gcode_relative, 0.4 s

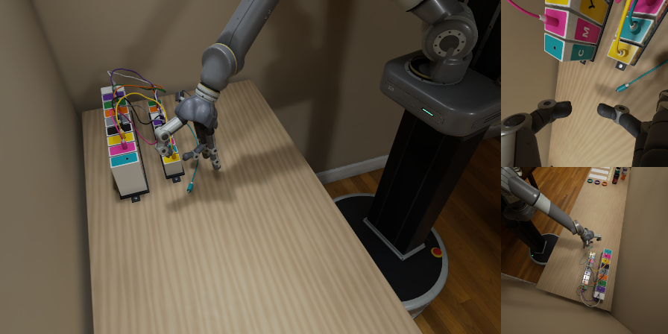R 742 -193 142, 61 12 -78, -78 -7 -62, 40, tips 0 -32 157, 30 125 157, 0 31 160, -30 122 159. Base. Camera 929 532 813, -35 -62 -70, -87 50 0

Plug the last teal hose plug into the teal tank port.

G91 G1 X-9.3 Y-1.3 Z-22.6 A4.5 B13.9 C-4.8 S39.8
